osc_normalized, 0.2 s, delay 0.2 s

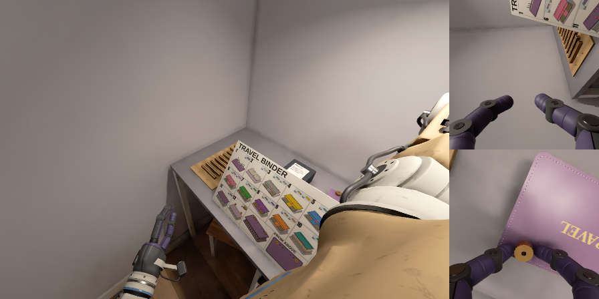R -26 -740 65, 0 0 -100, 88 47 0, 23, tips 0 -20 146, 0 19 146. L 370 -108 229, 66 -75 0, 0 0 -100, 24, tips 0 20 146, 0 -20 146. Base. Head -40 39. Camera 78 -60 669, 59 -50 -63, -65 -76 0

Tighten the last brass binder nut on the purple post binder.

[-0.003, -0.001, 0.001, 0.003, 0.002, 0.687, 0.61, 0.000, 0.000, 0.000, 0.000, 0.000, 0.000, 0.000, 0.000, 0.000, 0.000, 0.000, 0.000, 0.62, 0.000, 0.000, 0.000, 0.000, 0.000, 0.000, 0.000, 0.000, 0.000, 0.000, 0.000]
